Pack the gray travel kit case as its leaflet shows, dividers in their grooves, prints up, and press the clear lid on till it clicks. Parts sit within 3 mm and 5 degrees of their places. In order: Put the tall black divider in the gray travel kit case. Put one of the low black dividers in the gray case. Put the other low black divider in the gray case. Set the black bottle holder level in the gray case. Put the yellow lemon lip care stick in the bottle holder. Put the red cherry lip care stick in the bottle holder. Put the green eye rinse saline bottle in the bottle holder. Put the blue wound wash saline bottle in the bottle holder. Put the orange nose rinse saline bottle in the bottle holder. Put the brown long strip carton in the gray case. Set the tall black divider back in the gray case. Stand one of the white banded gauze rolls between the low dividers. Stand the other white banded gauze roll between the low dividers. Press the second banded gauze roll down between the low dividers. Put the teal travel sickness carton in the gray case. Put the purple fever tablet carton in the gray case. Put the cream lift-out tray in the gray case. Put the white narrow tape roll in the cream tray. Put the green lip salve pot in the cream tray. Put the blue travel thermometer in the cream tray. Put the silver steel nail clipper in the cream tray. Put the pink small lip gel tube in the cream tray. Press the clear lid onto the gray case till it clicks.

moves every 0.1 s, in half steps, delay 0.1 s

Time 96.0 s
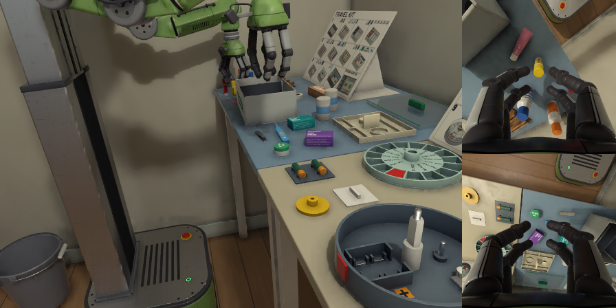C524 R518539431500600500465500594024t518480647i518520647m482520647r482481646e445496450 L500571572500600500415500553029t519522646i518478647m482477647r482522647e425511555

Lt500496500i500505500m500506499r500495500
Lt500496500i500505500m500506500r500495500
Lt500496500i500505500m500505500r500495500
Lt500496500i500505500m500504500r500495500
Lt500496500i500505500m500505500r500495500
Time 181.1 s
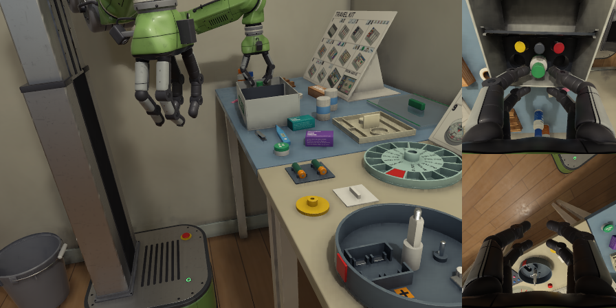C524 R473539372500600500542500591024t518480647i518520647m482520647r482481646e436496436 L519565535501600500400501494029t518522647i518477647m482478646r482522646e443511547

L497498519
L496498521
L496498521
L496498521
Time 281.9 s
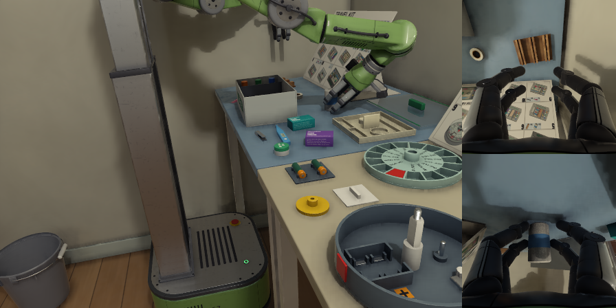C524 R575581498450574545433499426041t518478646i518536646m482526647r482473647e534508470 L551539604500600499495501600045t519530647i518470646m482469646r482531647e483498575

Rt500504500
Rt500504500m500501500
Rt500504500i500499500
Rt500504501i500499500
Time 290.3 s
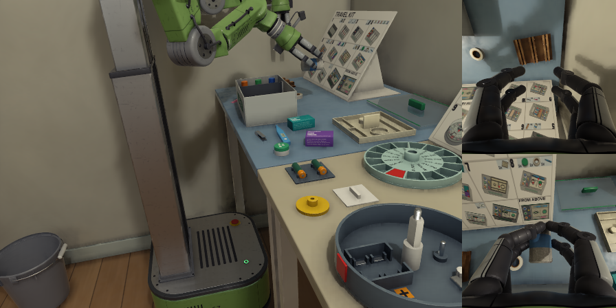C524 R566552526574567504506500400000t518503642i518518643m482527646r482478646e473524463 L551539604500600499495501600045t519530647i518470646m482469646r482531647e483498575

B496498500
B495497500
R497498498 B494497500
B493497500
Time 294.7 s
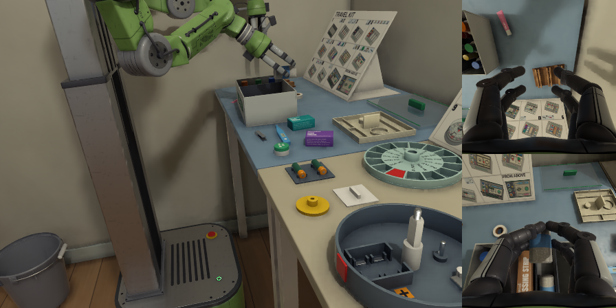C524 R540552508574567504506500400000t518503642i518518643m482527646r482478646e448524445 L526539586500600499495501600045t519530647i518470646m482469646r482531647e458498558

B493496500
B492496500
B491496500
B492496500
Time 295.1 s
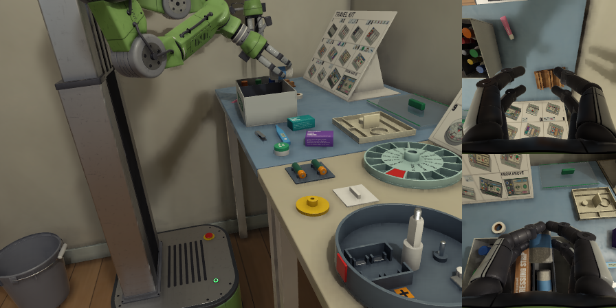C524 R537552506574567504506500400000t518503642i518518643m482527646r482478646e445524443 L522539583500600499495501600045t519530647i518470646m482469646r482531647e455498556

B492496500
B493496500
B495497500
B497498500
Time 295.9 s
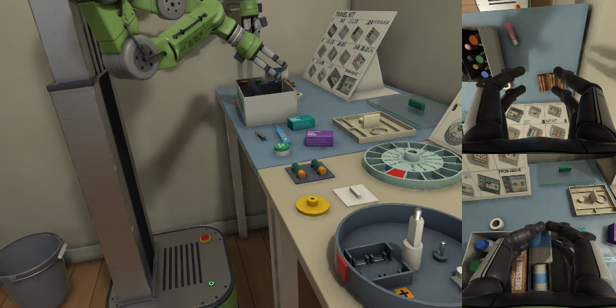C524 R533552504574567504506500400000t518503642i518518643m482527646r482478646e441524440 L519539581500600499495501600045t519530647i518470646m482469646r482531647e451498553

hold
hold
hold
hold
hold
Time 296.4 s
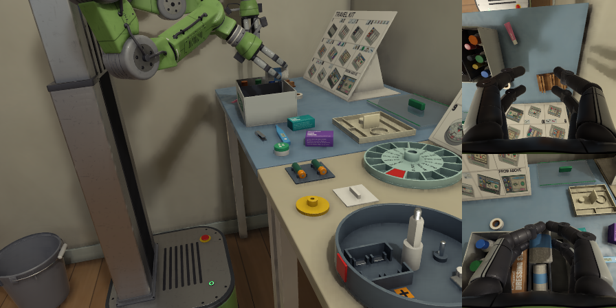C524 R533552504574567504506500400000t518503642i518518643m482527646r482478646e441524440 L519539581500600499495501600045t519530647i518470646m482469646r482531647e451498553

hold
hold
hold
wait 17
R494518501500500496500
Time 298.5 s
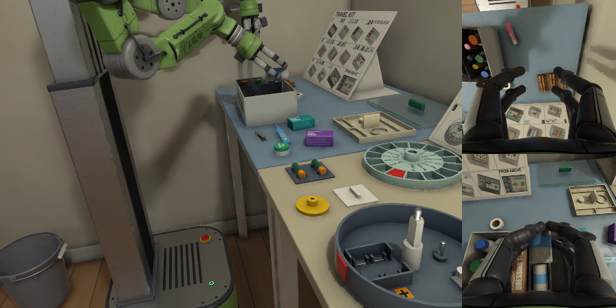C524 R533552504574567504506500400000t518503642i518518643m482527646r482478646e441524441 L519539581500600499495501600045t519530647i518470646m482469646r482531647e451498553

R493538503501500491500
R494548501
R496550500
R498550499501498498500
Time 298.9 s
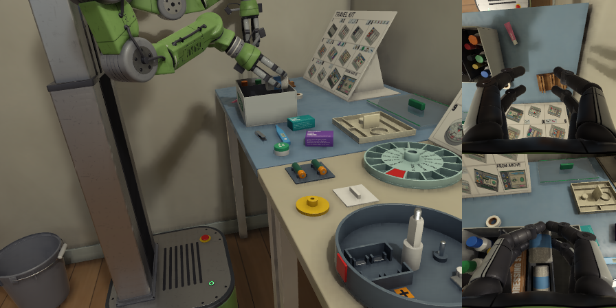C524 R533560504577564504506500400000t518503642i518518643m482527646r482478646e440525439 L519539581500600499495501600045t519530647i518470646m482469646r482531647e451498553

R498548499
R497538498
R496524500
R497510501
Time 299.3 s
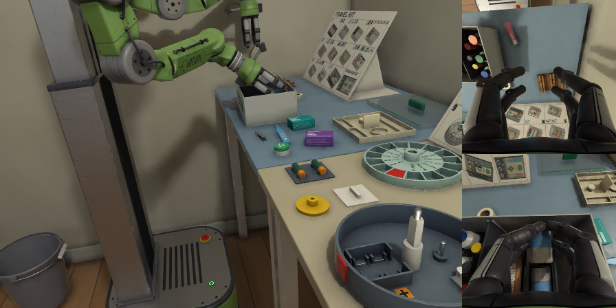C524 R533569504577564505506500400000t518503642i518518643m482527646r482478646e440526438 L519539581500600499495501600045t519530647i518470646m482469646r482531647e451498553

hold
hold
R498502496
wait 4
Rt500498500m500484495r500515495
Rt500486504i500505502m500491498r500506498
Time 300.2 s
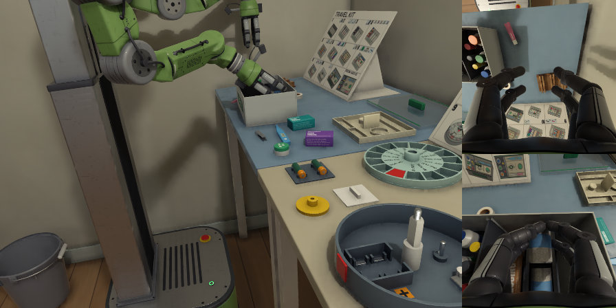C524 R533570504577563505507500400000t518503642i518518643m482526646r482477646e440526438 L519539581500600499495501600045t519530647i518470646m482469646r482531647e451498553

Rt500474505i500511503m500501500r500496500
Rt500470504i500513503m500505500r500492500
Rt500478502m500506501r500491501
Rt500489500m500506501r500491501
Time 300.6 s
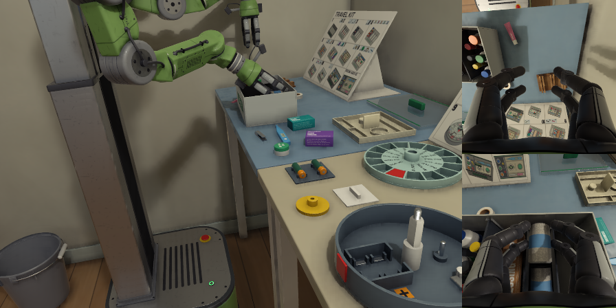C524 R533570504577563505507500400037t518475647i518528646m482527646r482475646e440526438 L519539581500600499495501600045t519530647i518470646m482469646r482531647e451498553

Rm500507501r500490501
Rm500507501r500491501
Rm500507501r500498500
Rm500508501r500502500
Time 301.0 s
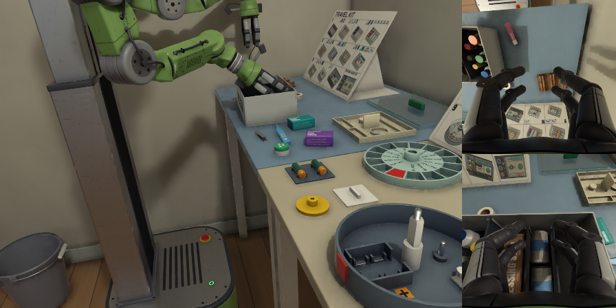C524 R533570505577563505507500400046t518468647i518531646m482529646r482465647e440526438 L519539581500600499495501600045t519530647i518470646m482469646r482531647e451498553

Rr500504500
Rm500508501r500503500
Rm500509501
hold
R499496494m500509502
R499484494m500510502
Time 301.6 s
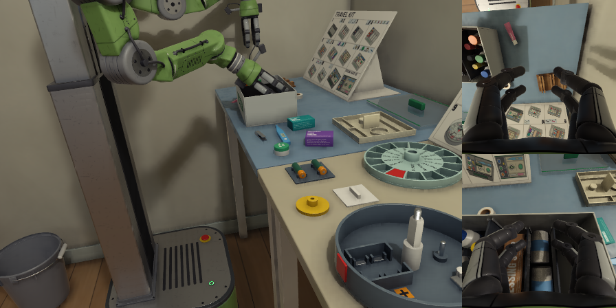C524 R533570505577563505507500400046t518468647i518531646m482529646r482468647e440526438 L519539581500600499495501600045t519530647i518470646m482469646r482531647e451498553

R499464497m500505501
R498442499m500496499
R497438498m500494499
R498448499
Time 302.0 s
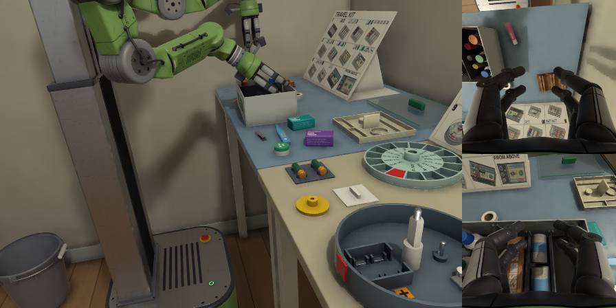C524 R533563504577564505507500400046t518468647i518531646m482537647r482468647e440526438 L519539581500600499495501600045t519530647i518470646m482469646r482531647e451498553

R500468500m500497500
R500484500
hold
hold
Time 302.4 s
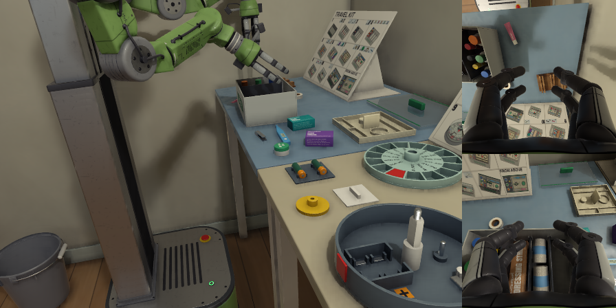C524 R533555504577564505507500400046t518468647i518531646m482532647r482468647e440525439 L519539581500600499495501600045t519530647i518470646m482469646r482531647e451498553

hold
hold
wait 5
R496512491493510500500
R494522484484520499500
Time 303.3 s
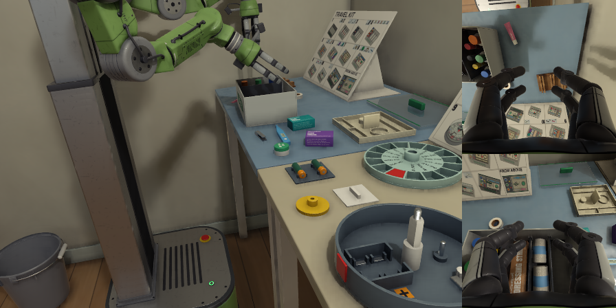C524 R533555504577564504506499400046t518468647i518531646m482532647r482468647e440525439 L519539581500600499495501600045t519530647i518470646m482469646r482531647e451498553

R493526481481524497500
R496528481481524497500
R495530482481522500500
R495530485486518500500
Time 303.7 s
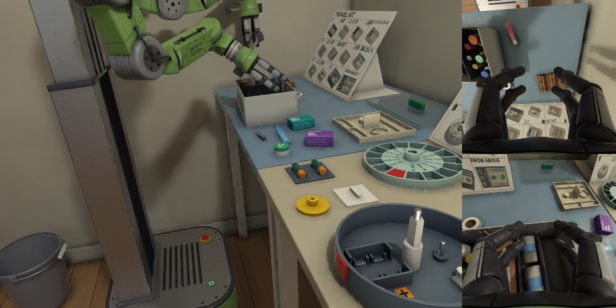C524 R532562499577561482489485402047t518468647i518531646m482532647r482468647e444525443 L519539581500600499495501600045t519530647i518470646m482469646r482531647e451498553

R496532491493510500500
R498532496
R497526498
R498516499500500500500
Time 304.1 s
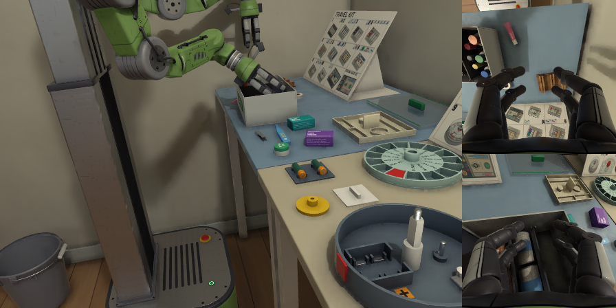C524 R532569497575560474482480404047t518468647i518531646m482532647r482468647e446526447 L519539581500600499495501600045t519530647i518470646m482469646r482531647e451498553

R498508499
hold
R497506493r500497501
R496506491
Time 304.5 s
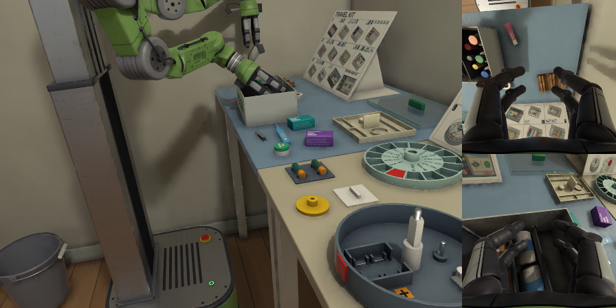C524 R532569498576560474482481403047t518468647i518531646m482532647r482471646e446526447 L519539581500600499495501600045t519530647i518470646m482469646r482531647e451498553

R496506491r500496501
Rr500495501
R497506493r500494501
hold
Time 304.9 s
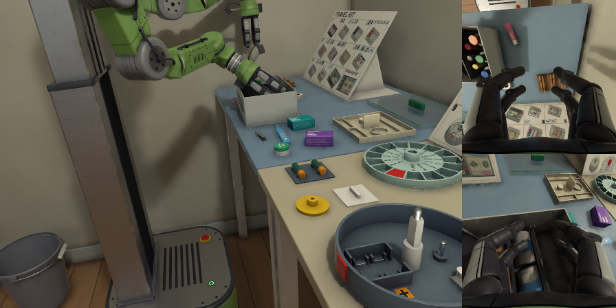C524 R532569497576560474482481403047t518468647i518531646m482532647r482471646e446526447 L519539581500600499495501600045t519530647i518470646m482469646r482531647e451498553

Rr500493502
R497504498r500493502
Rr500492502
R497504498
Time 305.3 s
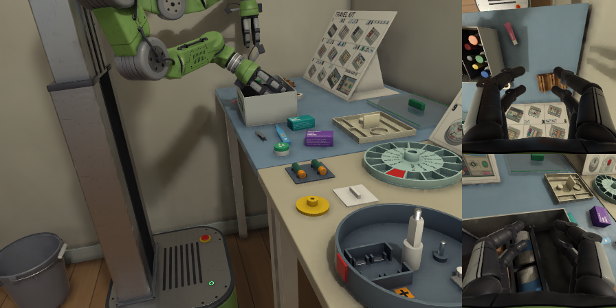C524 R532569497576560474482481403047t518468647i518531646m482532647r482470646e446526446 L519539581500600499495501600045t519530647i518470646m482469646r482531647e451498553

R497502498r500492501
Rr500492501
R499500497
R499494497
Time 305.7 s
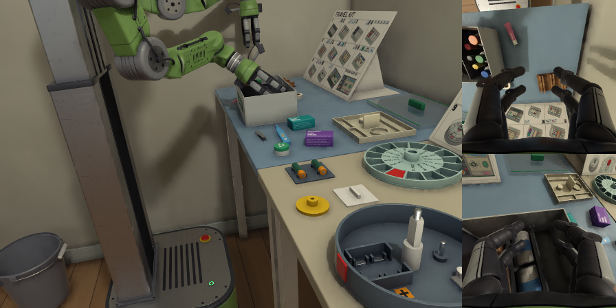C524 R532569497575560474482481403047t518468647i518531646m482532647r482467647e446526446 L519539581500600499495501600045t519530647i518470646m482469646r482531647e451498553

R498484499
R498472499r500501500
R498456499r500505499
R498446499
